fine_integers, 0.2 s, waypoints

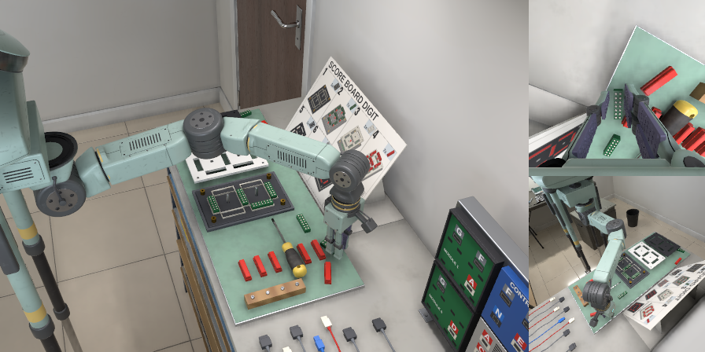R 827 -274 44, 0 0 -100, -91 -42 0, 24. Base. Camera 333 -1082 1115, 26 69 -67, 94 -34 0
82669,-27389,4418,-26433,16942,-9,2431,0,0,0

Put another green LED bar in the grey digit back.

82669,-27389,3718,-26438,16943,-16,2432,-4,-5,0
